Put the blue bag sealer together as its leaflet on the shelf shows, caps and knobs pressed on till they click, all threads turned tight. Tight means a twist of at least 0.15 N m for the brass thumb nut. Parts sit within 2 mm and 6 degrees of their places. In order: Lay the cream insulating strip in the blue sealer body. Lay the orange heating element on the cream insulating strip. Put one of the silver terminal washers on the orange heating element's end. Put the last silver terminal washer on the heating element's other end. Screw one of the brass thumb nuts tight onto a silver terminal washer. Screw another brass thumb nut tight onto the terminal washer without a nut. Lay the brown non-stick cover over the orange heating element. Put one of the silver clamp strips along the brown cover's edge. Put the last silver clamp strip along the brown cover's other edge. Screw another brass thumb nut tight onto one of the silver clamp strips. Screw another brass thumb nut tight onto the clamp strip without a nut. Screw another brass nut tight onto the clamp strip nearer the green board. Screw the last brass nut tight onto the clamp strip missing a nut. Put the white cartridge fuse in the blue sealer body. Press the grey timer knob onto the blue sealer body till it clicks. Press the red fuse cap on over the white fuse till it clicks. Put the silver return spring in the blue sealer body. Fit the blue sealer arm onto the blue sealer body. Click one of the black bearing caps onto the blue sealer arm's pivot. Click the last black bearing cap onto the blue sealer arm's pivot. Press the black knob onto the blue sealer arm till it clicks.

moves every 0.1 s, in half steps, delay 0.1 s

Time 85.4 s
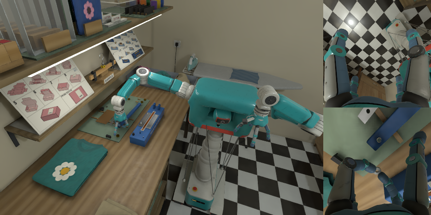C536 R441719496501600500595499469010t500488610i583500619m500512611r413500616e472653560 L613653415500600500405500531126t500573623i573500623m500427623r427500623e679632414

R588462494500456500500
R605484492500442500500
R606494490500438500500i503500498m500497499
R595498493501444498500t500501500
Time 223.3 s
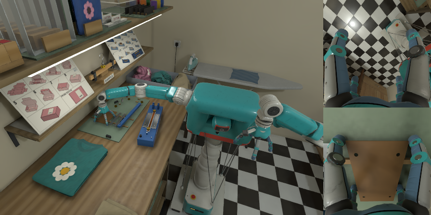C536 R400734532499600500454499589126t500425622i575500622m500574622r425500621e470679552 L607653397500600500405500531126t500573623i573500623m500427623r427500623e673632396

Ri497500501m500498501r498500499
Rt500502501i496500501
Rt500504502i495500502m500492503r504500502
Rt500519505i473500506m500468505r529500507
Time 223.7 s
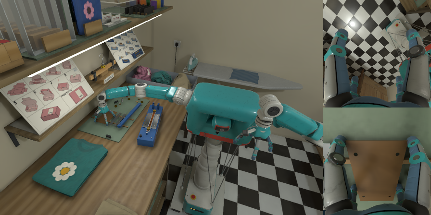C536 R400734532499600500454499589126t500425622i573500622m500573622r424500621e470679552 L607653397500600500405500531126t500573623i573500623m500427623r427500623e673632396

Rt500535505i451500503m500447500r551500504
Rt500542504i441500498m500439495r561500499
hold
Rm499441494
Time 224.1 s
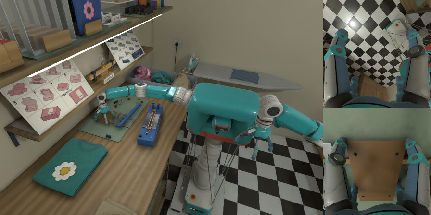C536 R400733531499600500454500589125t500429623i569500624m500568624r428500623e470679552 L607653397500600500405500531126t500573623i573500623m500427623r427500623e673632396

Rt500540503m499441494
Rm499441494
hold
R501500503
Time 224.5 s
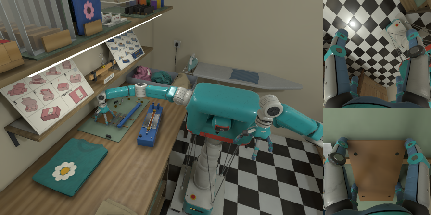C536 R400733531499600500454500589125t500429623i568500624m500567624r428500623e470679552 L607653397500600500405500531126t500573623i573500623m500427623r427500623e673632396

R501492503m499441495
R499486502503500504500m498441495
R500480500505500512500m498441495r559499499
R503478499508500523500m498441495r559499499
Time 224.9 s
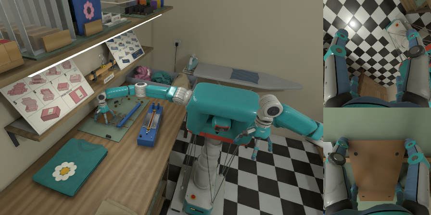C536 R400733532499600501454499589125t500429624i568500624m500567624r428500623e470678553 L607653397500600500405500531126t500573623i573500623m500427623r427500623e673632396

R504480500510500531500i443499498m498441495r559499499
R502478501512500536500i443499498m498441495r559499499
R503466499513500539500i443499498m498441495r559499499
R504444497512500536500i443499498m498441495r559499499e527490538
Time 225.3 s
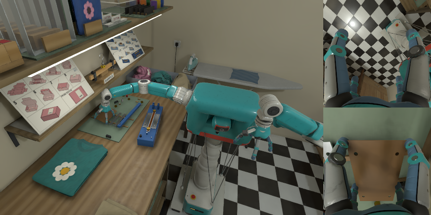C536 R400728532477597508456482588125t500429624i568500624m500567624r429500623e476676563 L607653397500600500405500531126t500573623i573500623m500427623r427500623e672632396

R504418497510498531500i443499498m498441495r559499499e519492527
R510410494505500519500i443499498m497441495r559499499e509500512
R527428481500500500500i443499498m497441495r559499499e500500500
R541452468494500483500i443499498m497441495r559499499
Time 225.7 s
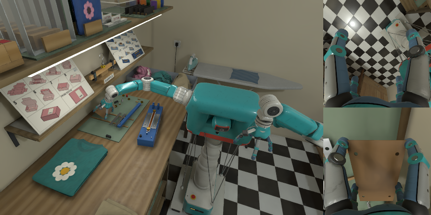C536 R400713531456588515462466586125t500429624i568500624m500567624r429500623e480675569 L607653397500600500405500531126t500573623i573500623m500427623r427500623e672632396

R545476463490500469500t499540503i443499498m497441495r559499499
R545492463488500464500t499540503i443499498m497441495r559499499
R544498465487500461500t499540503i444499498m497441495r559499499e482482479
R542498466489500462500t499540503i444499498m497441495r559499499e486482481
